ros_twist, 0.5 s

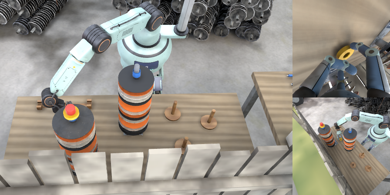R 441 -344 13, 19 57 -80, 26 76 60, 51, tips 0 28 103, 32 16 148, -33 16 148. Base. Camera 1224 -177 1335, -59 10 -80, 7 99 7

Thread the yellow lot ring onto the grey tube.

twist: {linear: {x: -0.002, y: 0.025, z: 0.211}, angular: {x: 0.01, y: 0.00, z: -0.11}}
gripper: {position: 0.036}
thumb: {thumb_x: 0.000, thumb_y: 0.000, thumb_z: 0.000}
index: {index_x: 0.000, index_y: 0.000, index_z: 0.000}
middle: {middle_x: 0.000, middle_y: 0.000, middle_z: 0.000}
cmd_vel: {linear: {x: 0.000, y: 0.000}, angular: {z: 0.000}}
